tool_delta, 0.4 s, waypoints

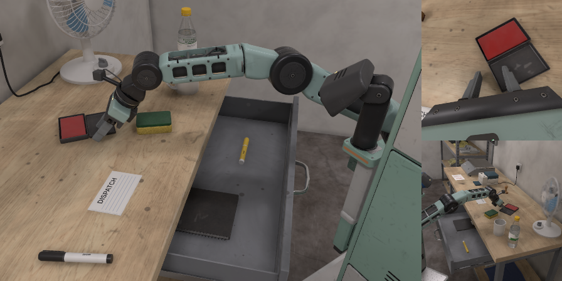R -293 579 804, -64 77 -4, -7 0 100, 45. Camera 753, 0 60 80, 100 0 0

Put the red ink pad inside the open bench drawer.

R500500500499499501464
